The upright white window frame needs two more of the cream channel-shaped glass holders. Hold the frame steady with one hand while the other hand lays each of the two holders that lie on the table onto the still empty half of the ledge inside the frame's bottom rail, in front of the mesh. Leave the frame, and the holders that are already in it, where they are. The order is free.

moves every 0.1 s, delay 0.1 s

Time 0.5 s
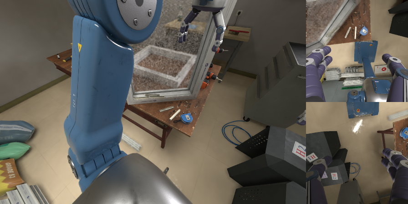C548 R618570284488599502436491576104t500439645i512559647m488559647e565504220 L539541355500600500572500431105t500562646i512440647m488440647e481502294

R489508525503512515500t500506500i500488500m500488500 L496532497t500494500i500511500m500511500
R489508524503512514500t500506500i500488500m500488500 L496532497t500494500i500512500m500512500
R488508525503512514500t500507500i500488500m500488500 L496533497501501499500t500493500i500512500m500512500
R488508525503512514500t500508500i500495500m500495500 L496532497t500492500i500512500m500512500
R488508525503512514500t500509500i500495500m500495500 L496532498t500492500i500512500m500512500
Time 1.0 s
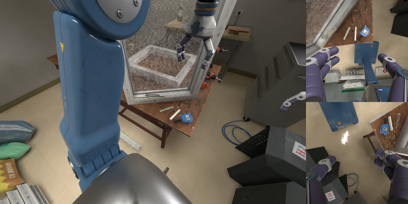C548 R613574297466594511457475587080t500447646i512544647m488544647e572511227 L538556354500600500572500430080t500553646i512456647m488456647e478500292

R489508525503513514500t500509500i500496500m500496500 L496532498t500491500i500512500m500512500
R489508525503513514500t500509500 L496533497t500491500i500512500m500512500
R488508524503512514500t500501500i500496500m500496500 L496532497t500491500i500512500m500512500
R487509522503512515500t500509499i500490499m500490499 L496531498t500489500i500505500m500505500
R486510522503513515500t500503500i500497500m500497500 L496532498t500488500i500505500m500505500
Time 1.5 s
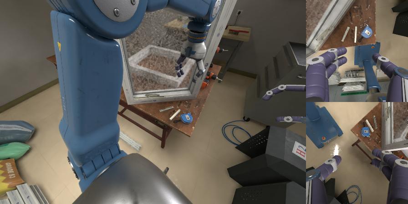C548 R607579313446580525488463592063t500457646i512538646m488538646e580522236 L537576354501600500572500430049t500539646i512473647m488473647e478500292

R487510523503513515500t500511498i500494499m500494499 L496533497t500488500i500503500m500503500
R487509524503513514500t500499500i500505500m500505500 L496532497t500499500i500502500m500502500
R487509523503512514500 L496531498t500494498i500508498m500508498
R486509524503513514500 L496532498500501500500t500495500i500501500m500501500
R486509524503513514500 L496533498t500491498i500504499m500504499
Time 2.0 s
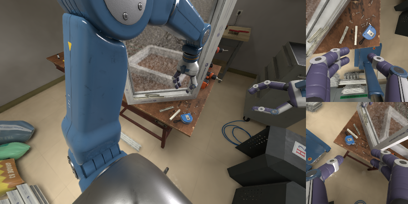C548 R602583327436565541516460590059t500461645i512538646m488538646e582528240 L536592354500600500572500430034t500529645i512478646m488478646e479502294

R487509524503512514500 L496532498t500487497i500507498m500507498
R487509524503512514500 L496532497t500499500i500498500m500498500
R487508524503513514500 L496532497
R487507524503513514500 L496532498
R486507524503513514500 L496532498t500503501i500497501m500497501
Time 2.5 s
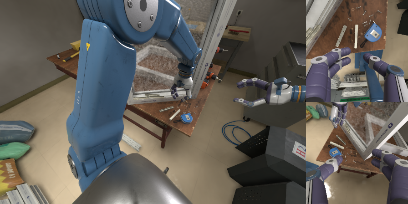C548 R597588341433546558546464581062t500460645i512539646m488539646e582534245 L534610353500600500571500430027t500523645i512478646m488478646e483505300

R486507524503512514500 L496532498
R486507525503512514500 L497531498
R487506524503513514500 L497528498
R486507524503513514500 L497524498
R486506524503512514500 L498519499
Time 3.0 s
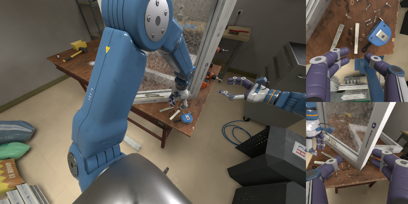C548 R591592358440524576573477564062t500460645i512539646m488539646e578540252 L533627352500600500571500430031t500525645i512476646m488476646e489511307

R484506524503512514500 L498516499
R484505523503512513500 L498516499
R484503524503510511500 L498515499
R483502526502508509500 L498515498
R482501527502506508500 L499515499
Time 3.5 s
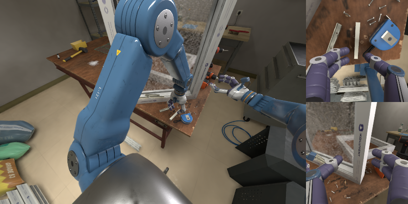C548 R586594371451510587586490550062t500460645i512539646m488539646e573545258 L533636353500600500571500430031t500525645i512476646m488476646e491515310

R481502527501506507500 L499516499
R482502523500505506500 L499513499
R484501518500504505500 L498510499
R487499510501503504500 L498506499
hold
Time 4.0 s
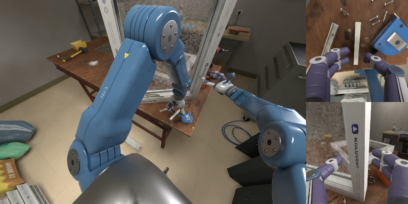C549 R579596386459504591591500541062t500460645i512539646m488539646e567557264 L533643353500600500571500430031t500525645i512476646m488476646e495519313

R493499494 L499500498
hold
hold
hold
L498498499
hold
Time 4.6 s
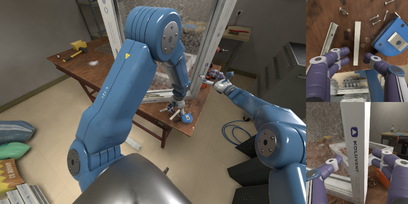C548 R579595387459503591591500541062t500460645i512539646m488539646e567558264 L533643352500600500571500430031t500525645i512476646m488476646e495519313

L497498498
hold
R493502492 L498499499
hold
Rt500507500i500493500m500493500
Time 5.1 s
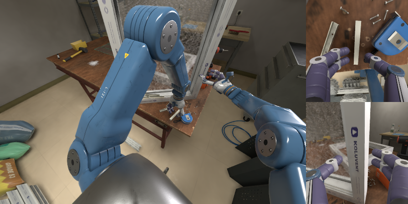C548 R579595387460503591591500541062t500460645i512539646m488539646e567557264 L533643352500600500571500430031t500525645i512476646m488476646e494519313

R494502494t500503500i500498500m500498500 L499501499t500495499i500503499m500503499
R493503495t500510499i500492500m500492500 L499504499t500499500i500501500m500501500
R493504496499500501500t500505500i500495500m500495500 L499505499t500494498i500505499m500505499
R493504496 L499505500t500501500i500499500m500499500
R492504495t500503500i500496500m500496500 L498505500t500495499i500503499m500503499
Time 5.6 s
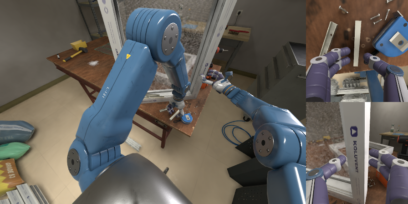C548 R578596389460503592592500540046t500469645i512532646m488532646e567560265 L533645352500600500571500430024t500521644i512479646m488479646e495521314

R492503495t500505500i500496500m500496500 L498505499t500502501i500499501m500499501
R492502495499500500500t500502500i500498500m500498500 L498505499t500497500i500503500m500503500
Rt500505499i500496499m500496499 L499505499t500494498i500506499m500506499
Rt500499500i500499500m500499500 L499505499t500502501i500500501m500500501
L499505499
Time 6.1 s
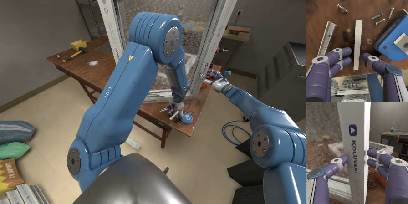C548 R578596390460503592592500540038t500473645i512528646m488528646e567562265 L533648353500600500571500430018t500517644i512482646m488482646e496522315

L499504499i500497501m500497501
R493502490 L498504499i500498500m500498500
R493501490 L498499498
hold
L499499500
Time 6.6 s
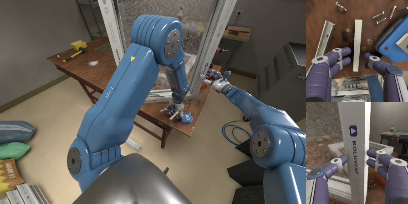C548 R578596390460503592592500540040t500471645i512528646m488528646e567561265 L533650352500600500571500430025t500522646i512479647m488479646e497523316

hold
hold
hold
Rt500504500i500496500m500496500 Lt500495500i500505500m500504500
Rt500502500i500499500m500499500 Lm500505500
Rt500504500i500497500m500497500 Lt500495500
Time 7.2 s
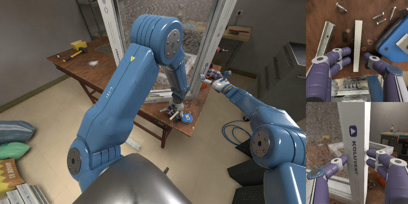C548 R578596390460503592592500540035t500473645i512526646m488526646e567561265 L533650353500600500571500430020t500519646i512482647m488481647e497523316

Rt500504500i500496500m500496500 Lt500495500i500505500m500505500
Lt500495500i500505500m500505500
Rt500504500i500496500m500496500 Lt500495500i500505500m500505500
Rt500504500i500501500m500496500 Lt500495500i500505500m500505500
Rm500501500 Lt500499500i500505500m500505500
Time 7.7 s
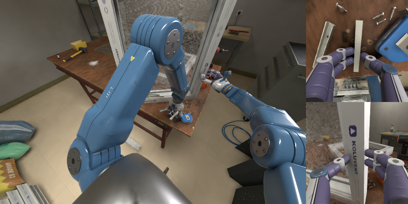C548 R578596390460503592592500540028t500478645i512523646m488523646e567561265 L533650353500600500571500430009t500514646i512487647m488487647e497523316

Rt500501500i500498500m500499500 Lt500498499i500502499m500501499
Rt500504499i500494499m500496499 Lt500494497i500504498m500504498
Rt500507497i500491498m500492498 Lt500489495i500506497m500506497
Rt500507497m500492498 Lt500488495i500507497m500507497
R492502490t500507498i500491498m500491498 Li500507497m500508497
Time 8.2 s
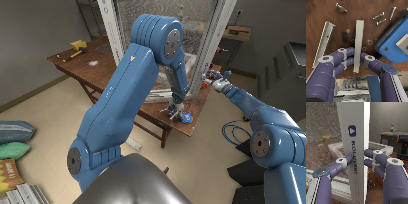C549 R578596390460503592592500540018t500485643i512521646m488521646e567561265 L533650352500600500571500430005t500512645i512489646m488489646e496523316

R491501490499500500500i500492498 Lt500490496
Ri500492498m500492498
Rt500502500i500492498m500492498
L498497499501501500500
Rt500500501i500493499m500493499 L499487502501503500500
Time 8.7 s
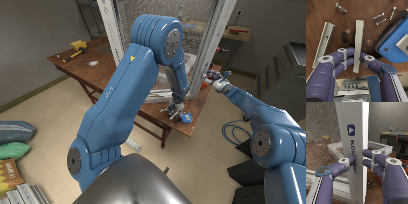C549 R578596390461504592592500539012t500490642i512519646m488519646e566560265 L533650352500600500571500430005t500511645i512489646m488489646e496523316

Rt500491504i500499501m500499501 L501475506502507501500
Ri500499501 L503470511503511501500
Ri500498500 L505472515503515501500
R490502491m500497500 L507478520504517501500
Rt500499500i500496499m500496499 L508485522504517502500
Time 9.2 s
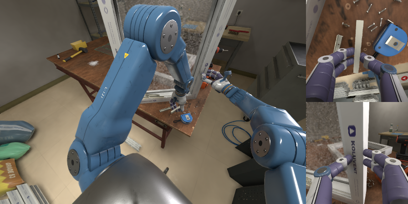C548 R578596390461503592592500539021t500482646i512520647m488520648e566560265 L535638359499600504557504418005t500511645i512489646m488489646e494519313

Ri500495499 L508489522504517502500
Rm500496499 L508490522504517501500
Ri500495499m500495499 L508490522504517501500
Ri500495499 L508491522504518501500
Ri500494499m500495499 L509493523505517501500
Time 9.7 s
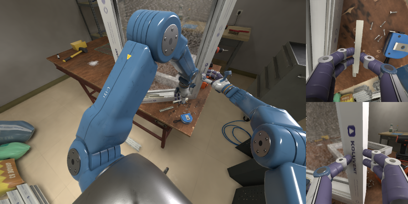C548 R578596390461503592592500539021t500481646i512519647m488519647e566560265 L542632372499599512525512404005t500511645i512489646m488489646e495522315

Ri500494498m500495498 L509494524505517501500
Rm500495498 L508497524504517501500
Ri500494498m500494498 L508499523504516501500
Ri500494498 L506500519504513501500
Rm500494498 L503499513503510501500
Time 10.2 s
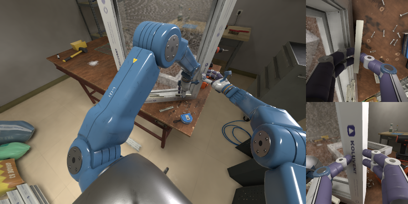C549 R579596390461503592592500539020t500481646i512519647m488519647e566560265 L547632385501598519496519402005t500511645i512489646m488489646e497528320

Ri500493498 L500498506
hold
L497499498501500499500
Rm500494498
L497498498
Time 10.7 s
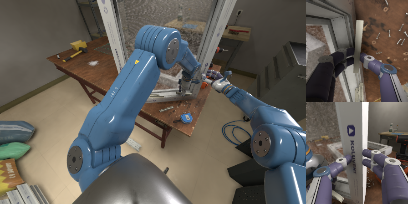C549 R579596390461503592592500539020t500481646i512519647m488518647e566560265 L548632387502598520491520402005t500511645i512489646m488489646e498529321

hold
Ri500492498m500493498
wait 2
L496498498
Ri500492497m500493497
hold
Ri500491497
R490501491t500503499i500495499m500496499 L497499501
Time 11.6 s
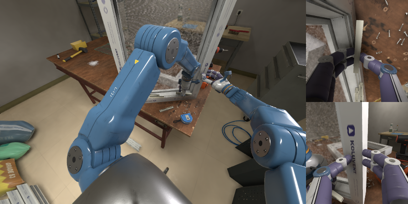C549 R579596390461503592592500539020t500481646i512518647m488518646e566560265 L548632387502598520491520402005t500511645i512489646m488489646e497529320

R491501492499500501500t500506498i500494498m500495499 L495501508500499500500
R492501493t500510496i500492497m500493498 L494503513
R492501492500500500500t500510496i500491497m500492497 L494505514500499500500
R492502492 L495507511
Ri500492498m500493498 L496507507
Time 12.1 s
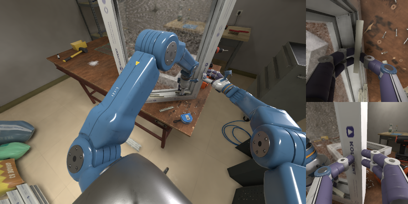C548 R579595391462503592593500538011t500488643i512516646m488516646e567561265 L548633392502598520492520402005t500511645i512489646m488489646e497533324

R490504492498500501500t500504499 L496507502
R490504491 L496507500
Rm500494498 L496506499
L497503499
Rt500501500
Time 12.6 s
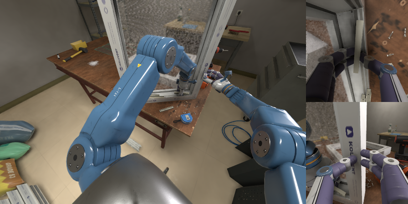C548 R579595390462503593593500538006t500492642i512515646m488515646e566561265 L547637394502598520492520402005t500511645i512489646m488489646e498536326

Rt500500501i500494498m500495499
hold
Rt500499501i500495499m500496499 Lt500492497i500508497
Rt500498501i500496499m500497499
Rt500497501i500497499m500498499 L497499500
Rt500496502i500498500m500499500
Rt500496502i500499500
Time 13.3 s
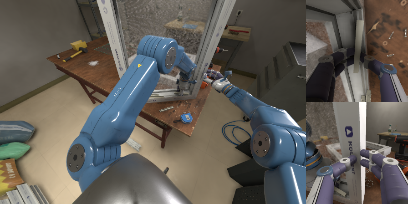C548 R579596390462503593593500538006t500491643i512514646m488514646e566561265 L547638394502598520492520402005t500511645i512489646m488489646e498536326

Rt500496502m500500501
hold
Rt500497501i500500499 Lt500493497i500506497m500507497
Rm500500499 Lt500497499i500502499m500502499
Lt500501500i500499500m500499500
Ri500499500 Lt500503500i500497500m500497500
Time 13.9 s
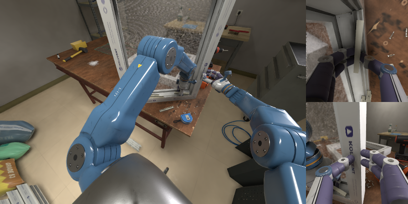C548 R579596390462503593593500538012t500486645i512516646m488515647e566561265 L547638394502598520492520402006t500512645i512489646m488489646e498536326

Rt500501500i500497500m500498500 Lt500505500i500495500m500495500
Rt500504499i500495499m500496499 Lt500506500i500494500m500494500
Lt500505500m500496500
Rm500496499
Rm500497499 Lt500503500i500499500
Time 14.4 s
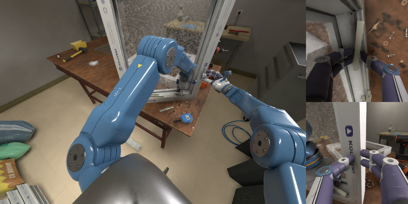C548 R579596390462503593593500538008t500489644i512514646m488514646e566561265 L547638394502598520492520402018t500518645i512482646m488483646e498536326

Rt500499500i500498499m500498500
Ri500498500m500499500 Lt500502501
Rt500498501i500499500
Rm500499500
Rt500498501m500501500 L498499498
L498490497
L496480494500499500500t500507500i500495500m500495500
L486480484498495500500t500506500m500494500
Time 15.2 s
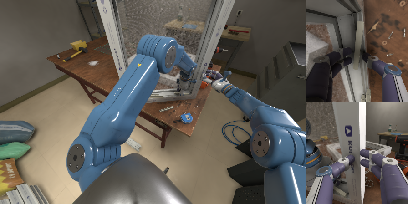C548 R579596390462503593593500538010t500487645i512514647m488515646e566561265 L547635394502598520492520402020t500520646i512482646m488483646e498536326

L474487474496490499500t500504500i500495500
L464495467494486499500t500501500
Rt500498500i500501500 L460500463493484499500
L459505462492483499500
L466506469493486500500
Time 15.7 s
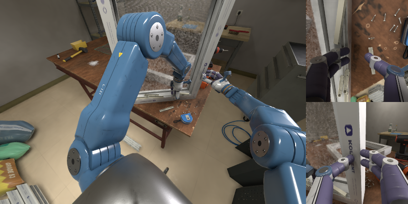C548 R579596390462503593593500538012t500485645i512515647m488515646e566561265 L533632379501599511513511402031t500525646i512477646m488477646e488523322

Ri500499500 L481503484496492501500
Ri500499500
Rm500499500
hold
L497499499500500500500
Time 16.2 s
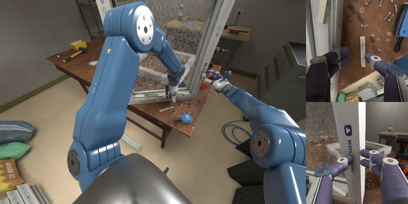C548 R579596390462503593593500538013t500484645i512515647m488515646e566561265 L527633373500600506523506403031t500525646i512477646m488477646e481519322

hold
L498499498
R492502491 L495502494499498500500
R491501491 L489505489497495500500
R490501491 L484511487497493499500
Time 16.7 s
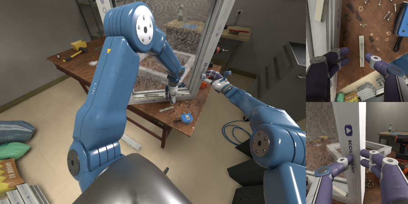C548 R578596390463503593593500538013t500484645i512515647m488515646e566560265 L525634371500600504526504404031t500525646i512477646m488477646e480519322

L483518488497493499500
L486522490497494500500
Ri500498499 L491520494
L494513497
Rm500498500
